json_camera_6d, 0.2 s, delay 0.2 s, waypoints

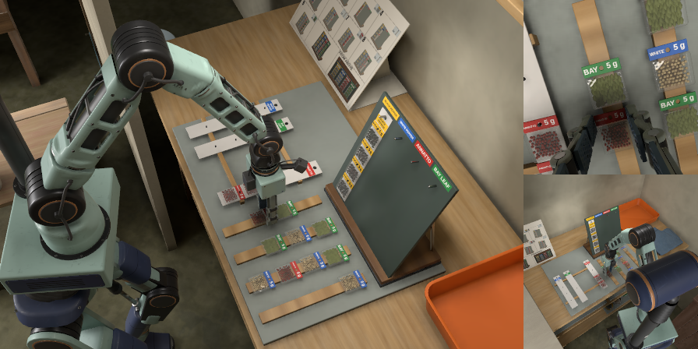R 14 87 1505, 3 59 81, 38 74 -56, 41. Base. Camera 1303, -3 -60 -80
{"arm": {"position": [0.014, 0.087, 1.505], "rotation": [0.926, -0.322, 0.199, 0.377, 0.739, -0.558], "gripper": 0.041}, "base": [0.000, 0.000, 0.000]}

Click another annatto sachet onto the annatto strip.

{"arm": {"position": [0.013, 0.077, 1.500], "rotation": [0.926, -0.322, 0.199, 0.377, 0.739, -0.558], "gripper": 0.031}, "base": [0.000, 0.000, 0.000]}
